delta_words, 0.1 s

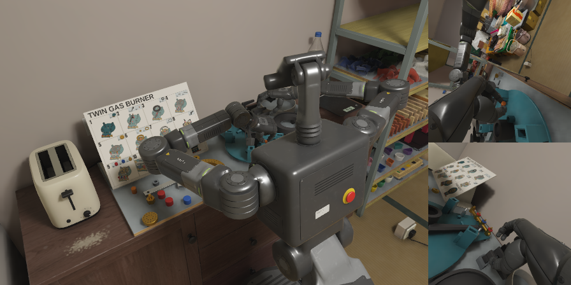R 194 739 1268, -48 86 16, -82 -51 26, 48, tips 15 15 124, 23 79 126, 6 78 125, -10 40 66, -21 39 60. L 165 739 1027, 5 91 41, -98 12 -15, 0, tips 15 -35 124, 16 -57 126, 6 -44 66, -10 -42 58, -21 -40 53. Base. Camera 847, -3 59 81, 100 5 0

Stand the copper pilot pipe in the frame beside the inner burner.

R right 0 open 1t500500500i500500500m500501500r500500500l501500500 L left 2 up 7 away 5 tipnear 9 ccw 2 tipright 3 open 1t500493498i501506498m500500501r500500500l501501500 B500500500
